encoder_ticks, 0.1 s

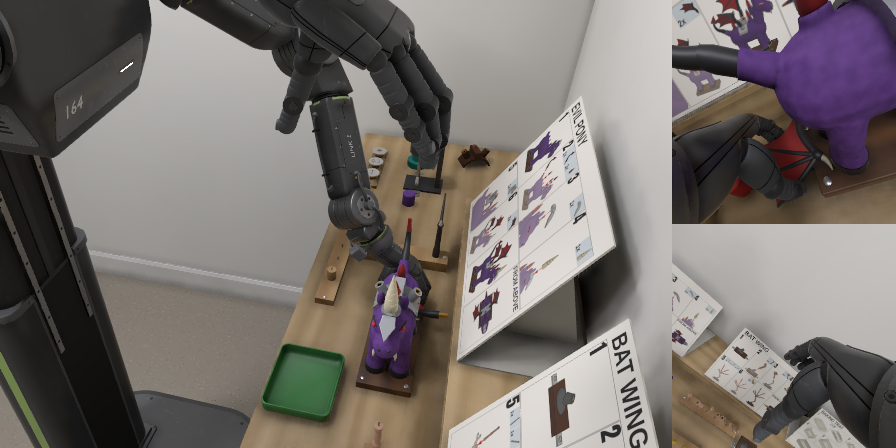R joints -14 134 31 114 106 -55 49, 490 -242 603, 0 0 -100, 100 0 0, 81, tips 13 -10 103, 18 89 104, 3 90 105, -11 90 102, -24 88 86. L joints 53 33 -115 71 0 -32 129, 504 192 16, 3 -23 -97, -98 -22 2, 53, tips 12 -7 104, 20 -74 105, 5 -73 106, -8 -34 52, -18 -34 47. Torso joints 881. Base. Camera 555 -587 796, -17 77 -62, 97 23 2
1886,3574,2399,3347,3248,1427,2611,81,13,-10,103,18,89,104,3,90,105,-11,90,102,-24,88,86,2650,2427,744,2853,2045,1686,3514,53,12,-7,104,20,-74,105,5,-73,106,-8,-34,52,-18,-34,47,881,0,0,2048

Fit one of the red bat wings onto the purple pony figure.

1886,3574,2399,3347,3248,1427,2611,81,13,-10,103,18,89,104,3,90,105,-11,90,102,-24,88,86,2652,2429,743,2858,2046,1683,3513,38,14,-11,104,20,-71,105,5,-72,106,-8,-34,53,-18,-33,48,881,0,0,2048
